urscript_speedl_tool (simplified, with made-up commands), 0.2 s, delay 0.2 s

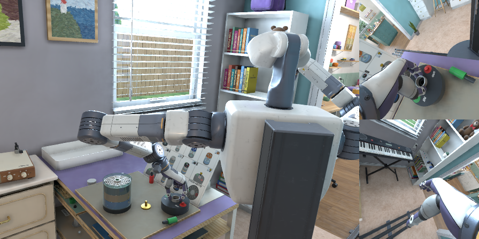R 495 220 1347, 0 100 0, 4 0 100, 96, tips 15 -12 123, 21 106 124, 4 106 125, -13 107 122, -28 104 102. L 26 642 1102, 1 100 0, -100 1 -7, 29, tips 15 -24 124, 23 -68 125, 6 -69 126, -10 -40 62, -21 -39 56. Camera 710, 2 26 97, 100 -7 0

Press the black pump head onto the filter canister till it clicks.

right: speedl(in_tool([0.000, 0.000, 0.000, 0.00, 0.00, 0.00]), a=5)
right: rq_move(0)
right: set_thumb([0.000, 0.000, 0.000])
right: set_index([0.000, 0.000, 0.000])
right: set_middle([0.000, 0.000, 0.000])
right: set_ring([0.000, 0.000, 0.000])
right: set_little([0.000, 0.000, 0.000])
left: speedl(in_tool([-0.018, 0.146, -0.229, 0.00, 0.00, -0.65]), a=5)
left: rq_move(218)
left: set_thumb([0.000, -0.015, -0.002])
left: set_index([0.000, 0.005, 0.000])
left: set_middle([0.001, 0.005, -0.003])
left: set_ring([0.000, -0.002, -0.007])
left: set_little([-0.001, -0.001, -0.008])
